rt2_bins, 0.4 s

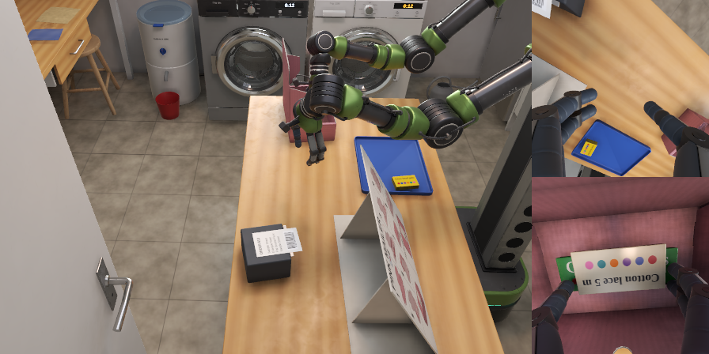R 689 -46 34, 12 1 -99, 12 -99 0, 120, tips 0 -69 145, 12 67 147, -12 68 146. L 726 338 185, 0 0 -100, 50 -87 0, 60, tips 0 39 145, 12 -37 146, -12 -38 146. Base. Camera 794 1318 1025, 3 -72 -69, -100 -4 0

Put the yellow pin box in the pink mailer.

0 119 98 186 132 105 119 13 128 128 128 128 128 128 128 128 128 65 97 114 128 128 179 77 128 139 127 128 116 128 128 117 128 128 128 128
